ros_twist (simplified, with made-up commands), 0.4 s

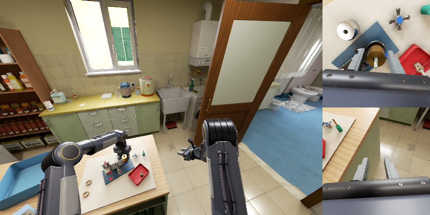R 561 -226 140, 64 43 -64, 56 -83 0, 34. L 603 191 89, 0 1 -100, -30 -96 -1, 50. Base. Camera 64 -12 822, 85 -12 -51, -13 -99 0

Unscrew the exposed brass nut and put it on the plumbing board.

right_twist: {linear: {x: 0.000, y: 0.000, z: 0.000}, angular: {x: 0.00, y: 0.00, z: 0.00}}
right_gripper: {position: 0.034}
left_twist: {linear: {x: 0.001, y: 0.001, z: -0.001}, angular: {x: 0.00, y: 0.00, z: 0.00}}
left_gripper: {position: 0.010}
cmd_vel: {linear: {x: 0.000, y: 0.000}, angular: {z: 0.000}}
